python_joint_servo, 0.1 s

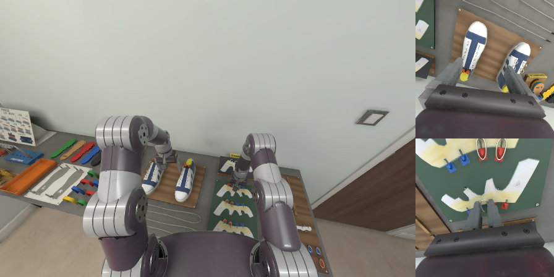R joints -2 70 -9 107 -2 12 18, 456 -174 45, 0 -1 -100, 23 97 -1, 18. L joints 4 25 17 100 0 38 -4, 455 215 250, 0 0 -100, 0 100 0, 94. Torso joints 813. Base. Camera 26 3 886, 72 2 -69, 2 -100 0
right.servo_j([-0.042, 1.227, -0.152, 1.861, -0.036, 0.209, 0.309])
right.gripper.move(0.018)
left.servo_j([0.065, 0.443, 0.288, 1.749, -0.001, 0.661, -0.064])
left.gripper.move(0.094)
torso.move(0.813)
base.move(0.000, 0.000, 0.000)

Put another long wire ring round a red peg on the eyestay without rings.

right.servo_j([-0.072, 1.275, -0.162, 1.782, -0.016, 0.244, 0.320])
right.gripper.move(0.016)
left.servo_j([0.065, 0.441, 0.288, 1.750, 0.000, 0.661, -0.065])
